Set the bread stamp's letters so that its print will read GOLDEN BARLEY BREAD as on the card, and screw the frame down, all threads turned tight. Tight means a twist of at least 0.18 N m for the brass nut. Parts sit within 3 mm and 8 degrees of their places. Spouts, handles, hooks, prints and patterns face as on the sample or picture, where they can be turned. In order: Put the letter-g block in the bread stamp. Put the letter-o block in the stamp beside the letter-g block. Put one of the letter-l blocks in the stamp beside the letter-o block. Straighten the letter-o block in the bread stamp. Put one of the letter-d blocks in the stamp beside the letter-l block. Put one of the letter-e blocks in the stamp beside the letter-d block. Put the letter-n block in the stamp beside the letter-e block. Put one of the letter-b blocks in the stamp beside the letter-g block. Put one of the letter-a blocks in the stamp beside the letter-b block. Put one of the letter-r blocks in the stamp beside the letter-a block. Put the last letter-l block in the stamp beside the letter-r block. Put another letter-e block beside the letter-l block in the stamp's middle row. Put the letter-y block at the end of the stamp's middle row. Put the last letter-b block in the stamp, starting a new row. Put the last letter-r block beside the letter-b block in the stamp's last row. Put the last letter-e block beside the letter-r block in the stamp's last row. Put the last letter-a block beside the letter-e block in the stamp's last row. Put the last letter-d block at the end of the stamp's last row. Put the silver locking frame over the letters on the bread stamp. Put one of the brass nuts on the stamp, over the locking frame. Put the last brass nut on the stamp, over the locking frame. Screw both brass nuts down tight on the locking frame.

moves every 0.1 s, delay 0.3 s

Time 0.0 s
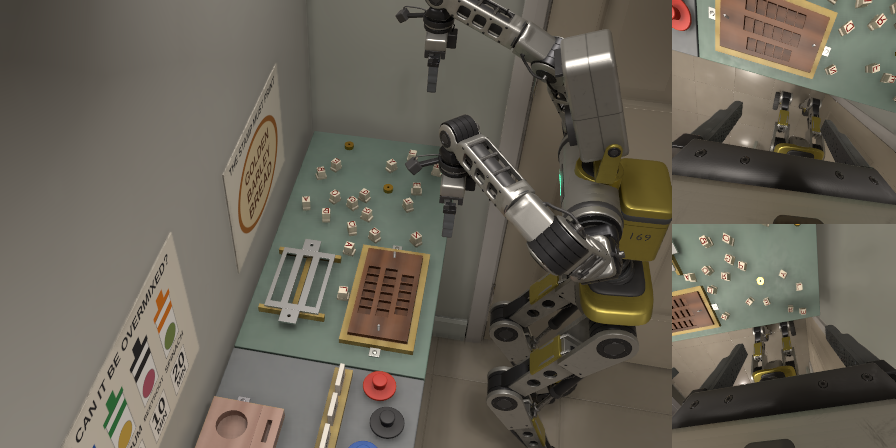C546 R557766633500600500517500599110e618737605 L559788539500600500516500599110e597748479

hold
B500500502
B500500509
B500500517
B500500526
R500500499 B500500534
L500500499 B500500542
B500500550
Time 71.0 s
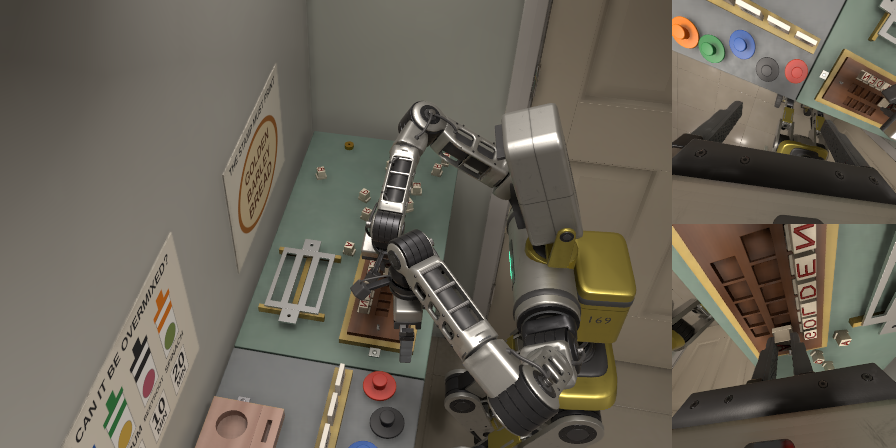C546 R529830540507594534402500521019e547767589 L531789463500600500503500600110e571754407

R500512500
R500509500
R500507500
R500506500
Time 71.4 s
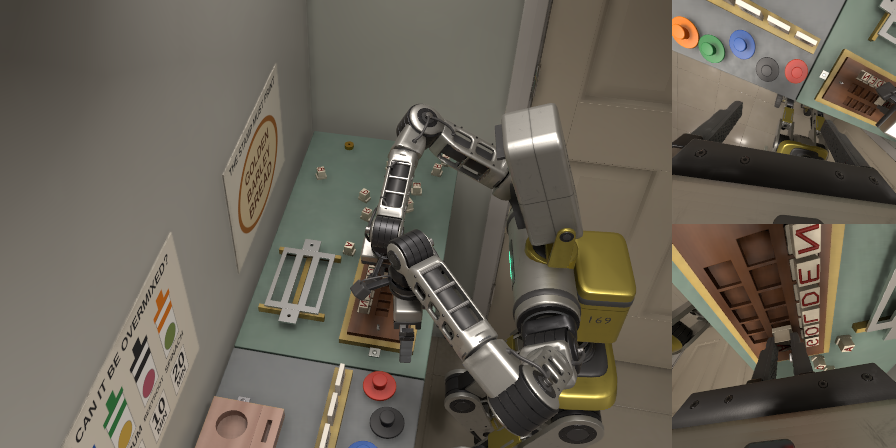C546 R529835540507594534402500521019e545770589 L531789463500600500503500600110e571754407

R500504500500500500510
R500501500500500500507
R500498500
R500489500
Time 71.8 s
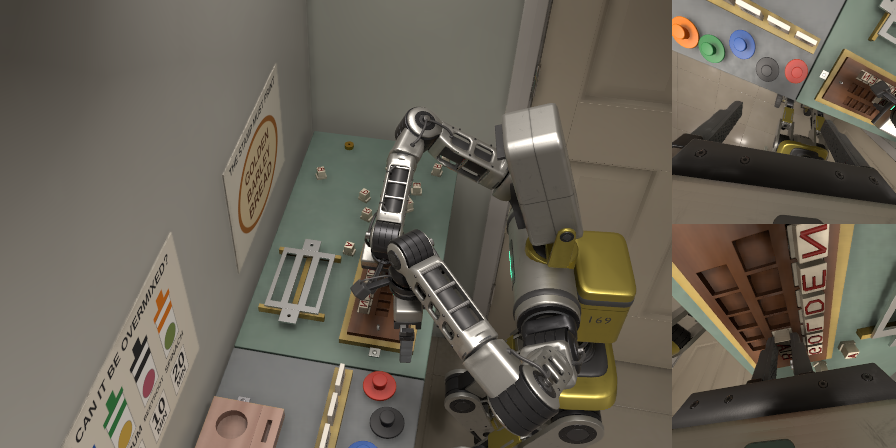C546 R529838540507594534402500521021e545771589 L531789463500600500503500600110e571754407

R500480501500501500500
R499480503500505500500
R499486505499510500509e506492506
R498492510498519500500e506495512
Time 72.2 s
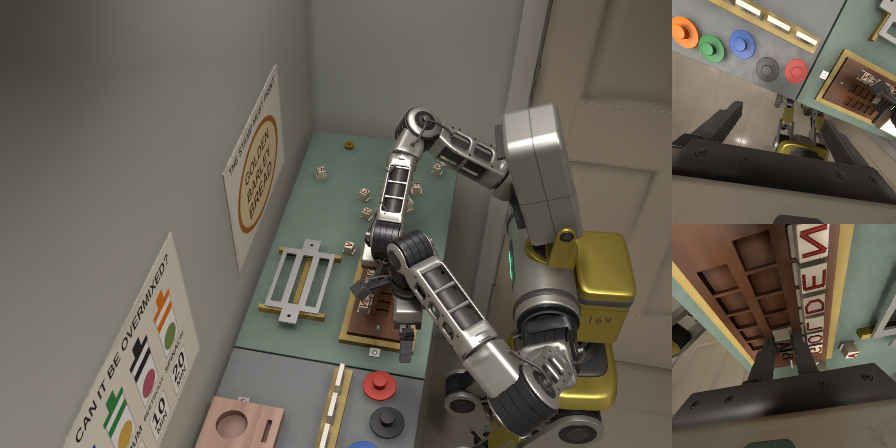C546 R529835540507594534402500521026e546769589 L531789463500600500503500600110e571754407

R497497515497528501500e507499518
R496500520497535502500e509501524
R495501522497540502500e511502527
R495500522497542503500e513501528
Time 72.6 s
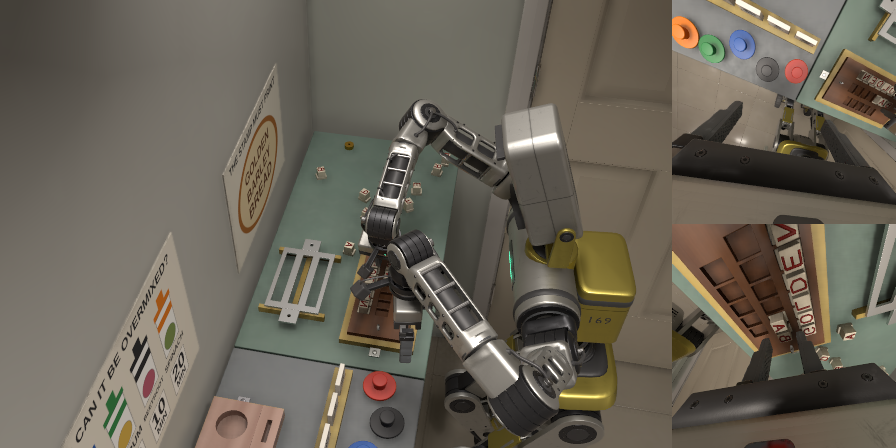C546 R529830543513595529409500542035e549767594 L531788463500600500503500600110e571754407

R495500522498542504500e515501528
R495500522498541504500e517501527
R494500522499541504500e519500526
R494500522500542504500e520500525
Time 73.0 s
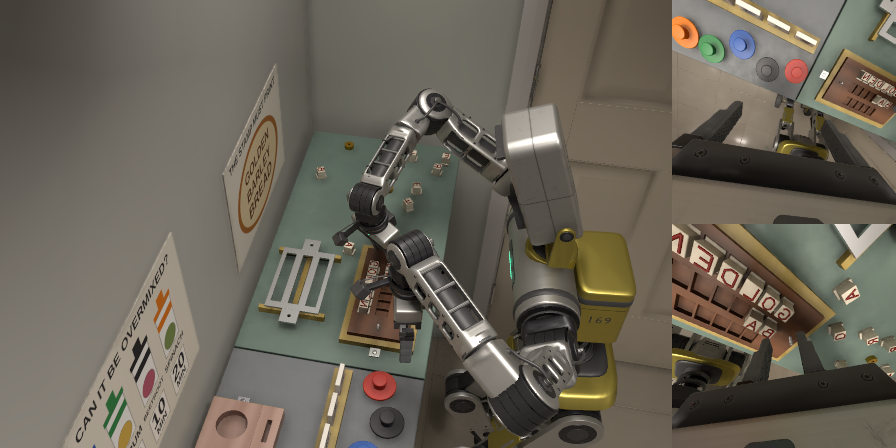C546 R527830552523596513449500586035e555768606 L531788463500600500503500600110e571754407

R495500522500542504500e521500524
R495500523501542504500e521500521
R494500523502542504500e521499519
R494500522502542504500e520499516
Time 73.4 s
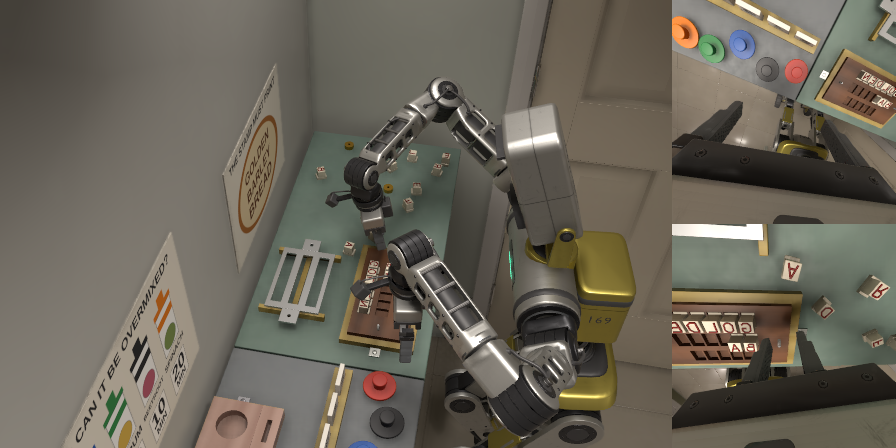C546 R525830562520598498511500599035e564768617 L531789463500600500503500600110e571754407

R494500522503542503500e519499514
R494500523503541503500e516502513
R494500523504541502500e514507514
R495500523504542502500
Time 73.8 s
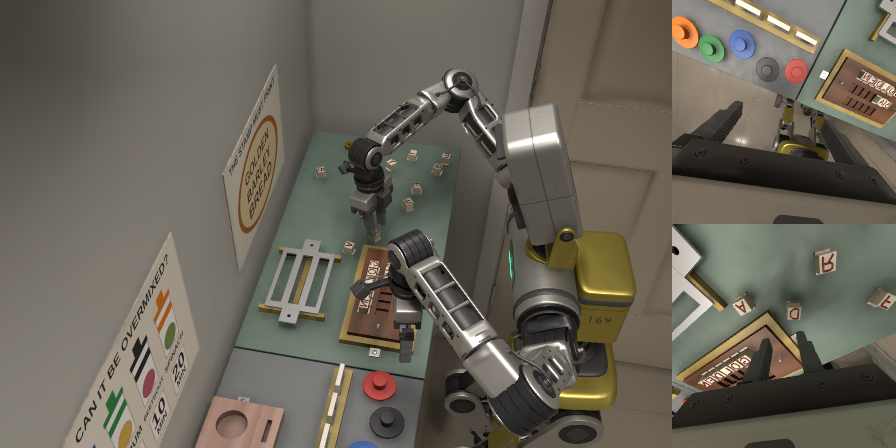C546 R522830572510599490568500573035e573768624 L531789463500600500503500600110e571755407

R494501523504542501500e510508510
R494504523505542501500e507506507
R494509523505542500500
R495511520504538499500
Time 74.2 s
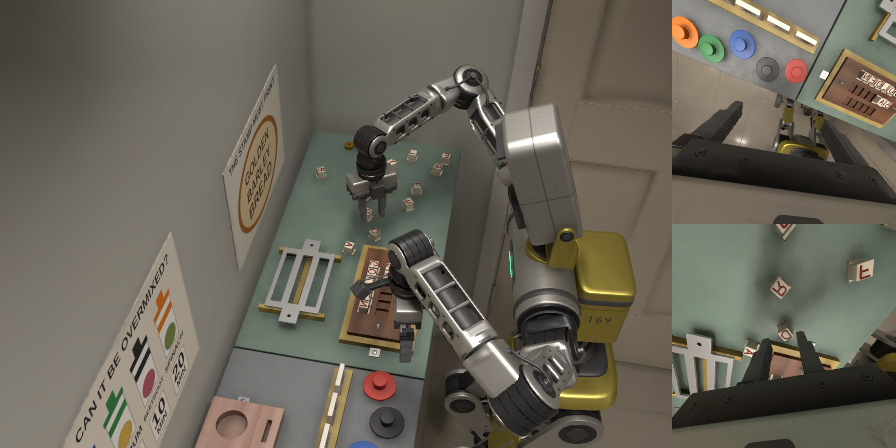C546 R520830582501600492598500519035e578771629 L531789463500600500503500600110e571754407

R496511518503532499500e500509504
R497510513502523499500e500509504
R498507508501514500500e500505502
R499504503501506500500
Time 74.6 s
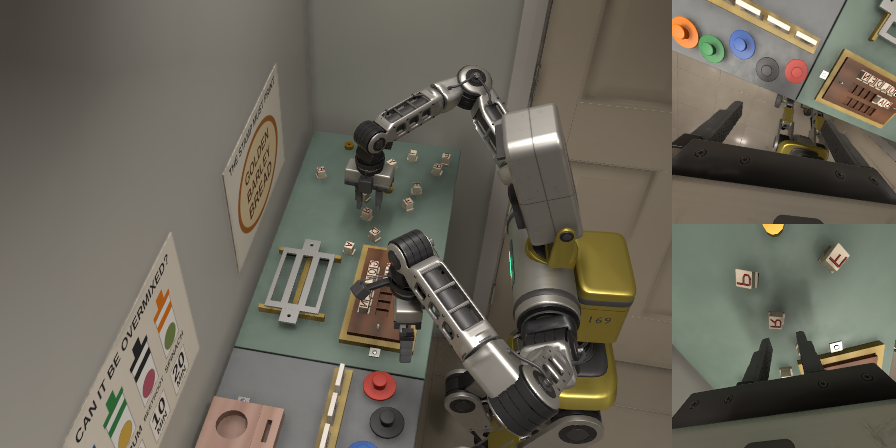C546 R518834592500600498592500461035e579773631 L531789463500600500503500600110e571754407

hold
hold
hold
R501508500
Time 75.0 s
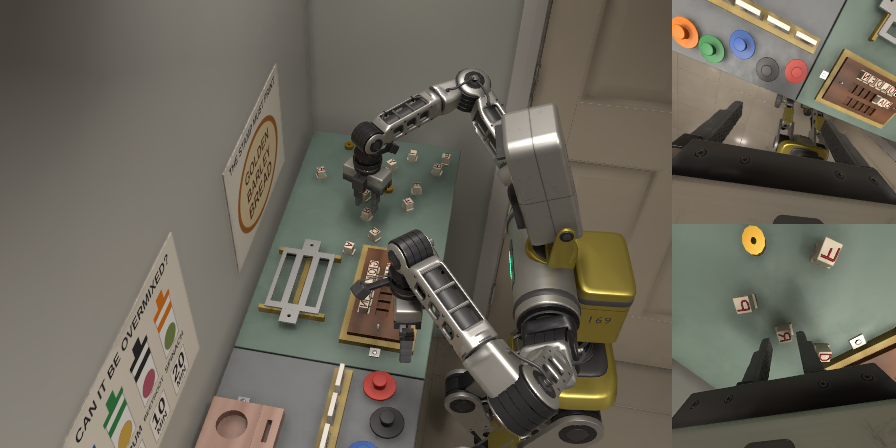C546 R518837595500600500583500444035e579775631 L531789463500600500503500600110e571754407

R501515500
R501515500
R500510500
R500506500
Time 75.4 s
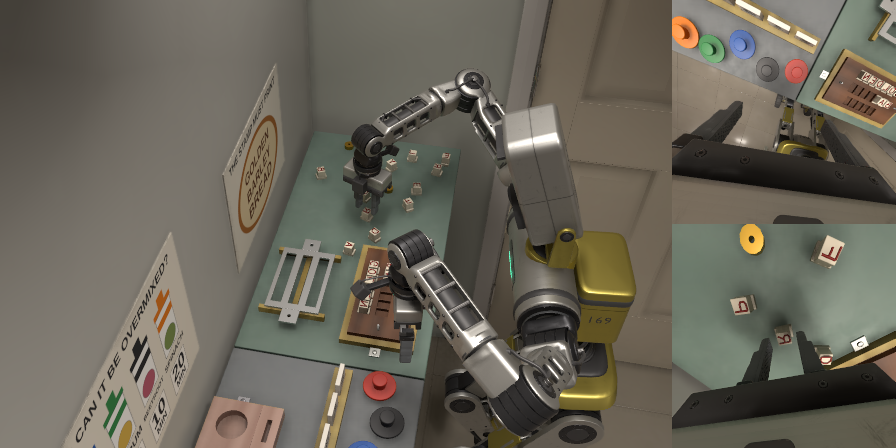C546 R518840595500600500583500445035e579776632 L531789463500600500503500600110e571754407

R500503500500500500465
hold
hold
hold
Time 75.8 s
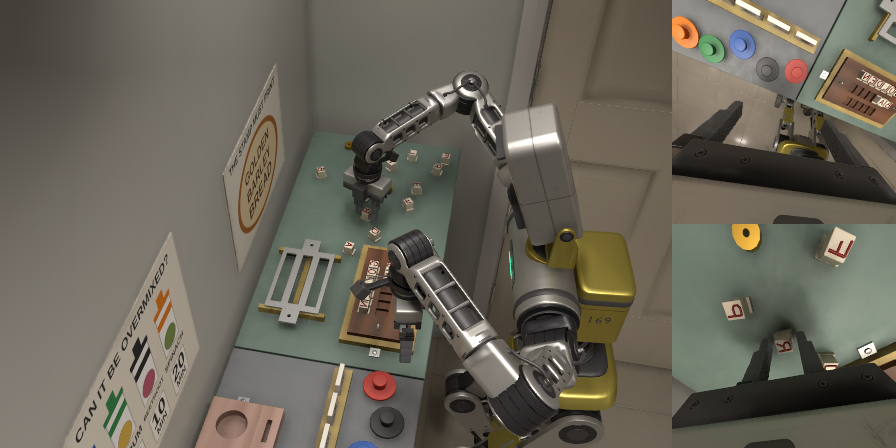C546 R518843595500600500583500445033e579777632 L531789463500600500503500600110e571754407

R500498500
R500492500
R500485500500499500500
R500480497500495500500
R501478494500490500500
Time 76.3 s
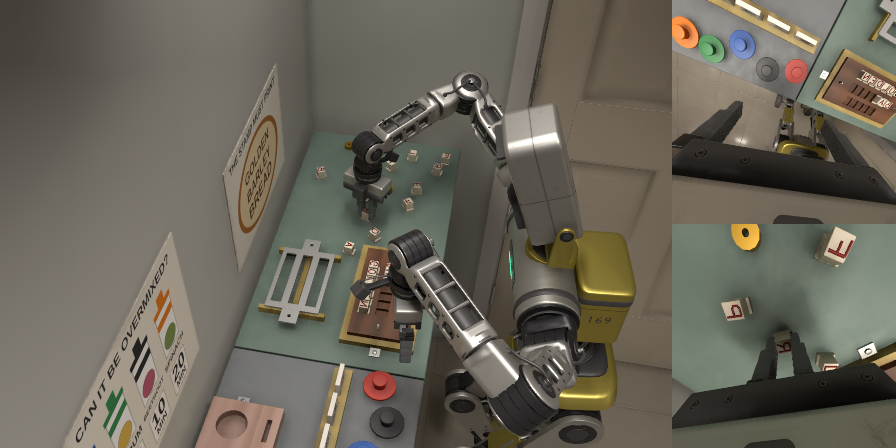C546 R518842595500600500583500445019e579777632 L531789463500600500503500600110e571754407

R502479488500481500500
R503482483500472500500e496491494
R505488478500465500500e494492493
R505494475500461500500e492495493
